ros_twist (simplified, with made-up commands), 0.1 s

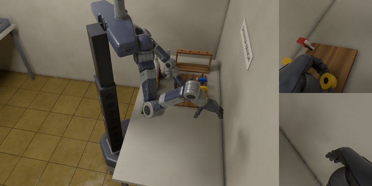R 262 -602 412, 0 0 -100, 97 -25 0, 96, tips 15 -12 123, 21 106 124, 4 106 125, -13 107 122, -28 104 102. L 435 -80 41, 0 0 -100, -38 92 0, 32, tips 15 -23 124, 24 -70 125, 6 -71 125, -10 -41 58, -22 -41 53. Base. Camera -326 -1173 1331, 26 66 -71, 92 -39 -3

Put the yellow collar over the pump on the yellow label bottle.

right_twist: {linear: {x: 0.000, y: 0.000, z: 0.000}, angular: {x: 0.00, y: 0.00, z: 0.00}}
right_gripper: {position: 0.096}
right_thumb: {thumb_x: 0.000, thumb_y: 0.000, thumb_z: 0.000}
right_index: {index_x: 0.000, index_y: 0.000, index_z: 0.000}
right_middle: {middle_x: 0.000, middle_y: 0.000, middle_z: 0.000}
right_ring: {ring_x: 0.000, ring_y: 0.000, ring_z: 0.000}
right_little: {little_x: 0.000, little_y: 0.000, little_z: 0.000}
left_twist: {linear: {x: -0.012, y: 0.007, z: 0.092}, angular: {x: 0.00, y: 0.00, z: 0.28}}
left_gripper: {position: 0.018}
left_thumb: {thumb_x: 0.000, thumb_y: 0.000, thumb_z: 0.000}
left_index: {index_x: 0.000, index_y: 0.000, index_z: 0.000}
left_middle: {middle_x: 0.000, middle_y: 0.000, middle_z: 0.000}
left_ring: {ring_x: 0.001, ring_y: -0.005, ring_z: -0.012}
left_little: {little_x: -0.002, little_y: -0.005, little_z: -0.011}
cmd_vel: {linear: {x: 0.000, y: 0.000}, angular: {z: 0.00}}
